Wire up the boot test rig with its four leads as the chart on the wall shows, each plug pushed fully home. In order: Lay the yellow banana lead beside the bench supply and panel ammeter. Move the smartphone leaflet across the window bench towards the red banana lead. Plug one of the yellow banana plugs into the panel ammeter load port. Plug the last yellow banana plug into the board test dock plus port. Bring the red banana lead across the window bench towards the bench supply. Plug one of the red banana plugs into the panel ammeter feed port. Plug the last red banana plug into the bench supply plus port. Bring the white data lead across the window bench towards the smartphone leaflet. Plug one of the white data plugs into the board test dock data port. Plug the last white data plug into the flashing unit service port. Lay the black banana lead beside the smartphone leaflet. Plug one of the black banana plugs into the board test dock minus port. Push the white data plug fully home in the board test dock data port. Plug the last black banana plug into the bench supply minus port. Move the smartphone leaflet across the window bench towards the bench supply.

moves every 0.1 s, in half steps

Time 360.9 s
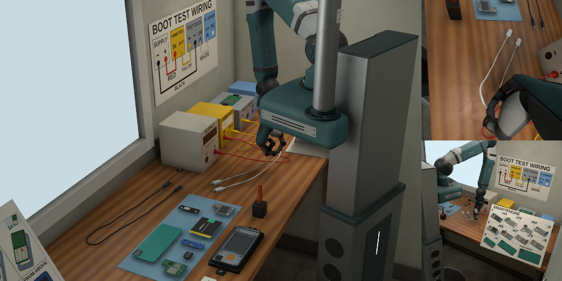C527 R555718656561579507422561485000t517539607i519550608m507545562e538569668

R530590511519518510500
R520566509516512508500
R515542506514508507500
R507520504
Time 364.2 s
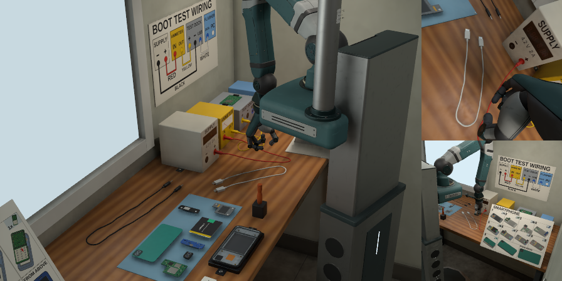C527 R541711656551586491420551531014t517526607i517567607m506543574e535563662

R419492482509554525500
R423496475507552529500
R426502468504550531500
R431504464502548535500
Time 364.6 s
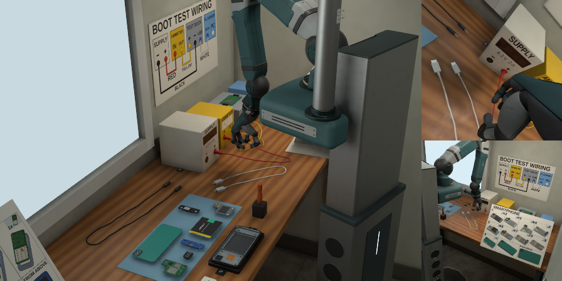C527 R525710652528594480429534561014t517526607i517567607m506543574e526563655

R443510458502544539500
R459516453502540544500
R473522452503536547500
R485528451501532550500
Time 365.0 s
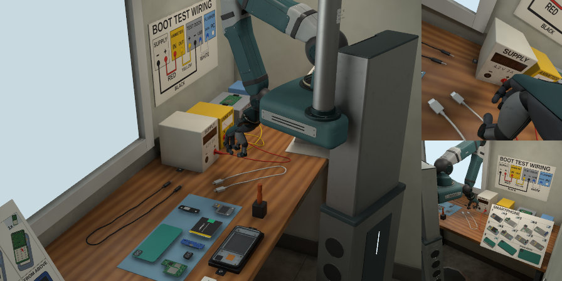C527 R514713643494597478443514581014t517526607i517567607m506543574e514575651

R493532453500528552500
R502530458499524549500
R503518472498514533500
hold
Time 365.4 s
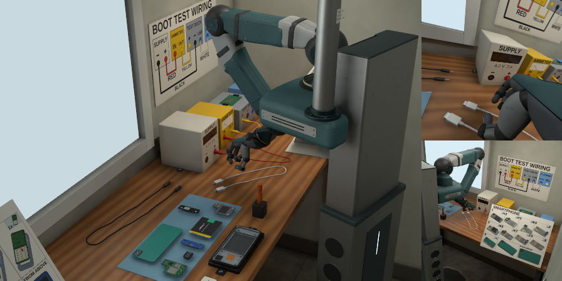C527 R512718636463591481454500589014t517526607i517567607m506543574e506600650

hold
R502502501
R497504501
R480516503500496500500
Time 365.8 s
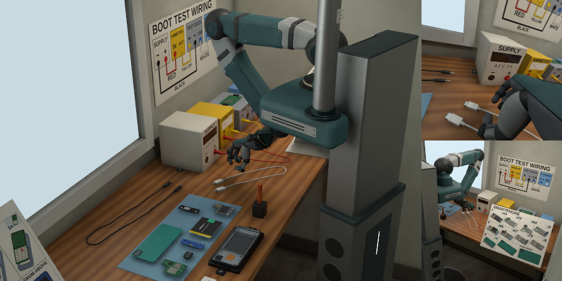C527 R512718635460590481455498589014t517526607i517567607m506543574e505601649

R460530506500492500500
R446540508500490500500
R445542505500490500500
R458542503
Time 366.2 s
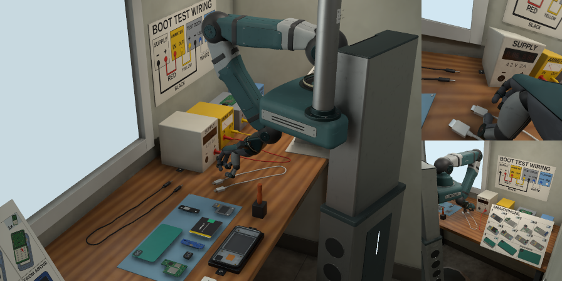C527 R503726636461590479450498587014t517526607i517567607m506543574e503603646

R474540502500496500500
R487536502
R496530503
R500518500
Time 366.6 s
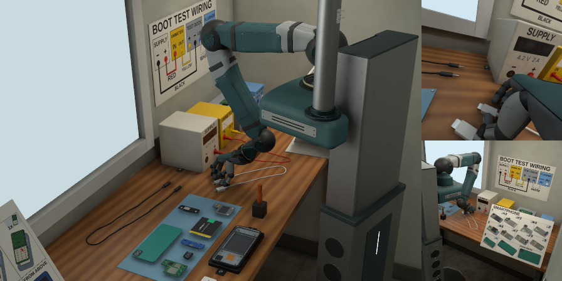C527 R499733636461590479448498586014t518527606i517567607m506543574e502609644

hold
Rt499504501i500496501
hold
Ri500496501
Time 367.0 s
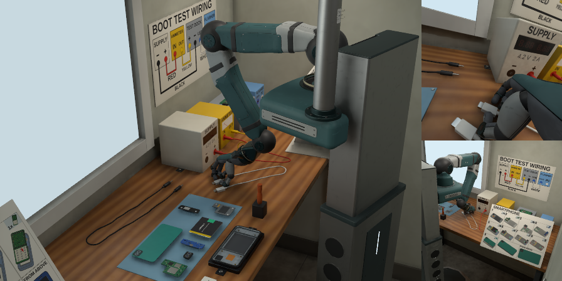C527 R499733636461590479448498586011t519529606i517565607m506543574e502609644

Rt499503501i500495500
hold
Rt499499500i501495500
Rt498497501i500495501
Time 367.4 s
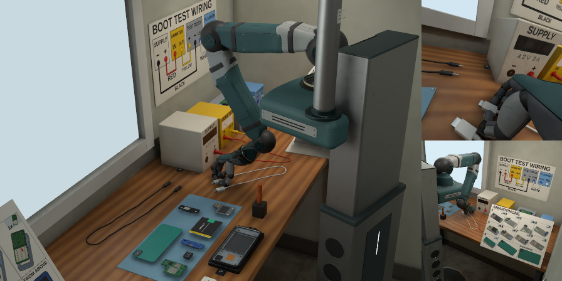C527 R499733636461590479448498586007t519531606i518561607m506543574e502609644

hold
Ri500496501
Rt499499501i500499500
Rt499503499i501498498m500500499
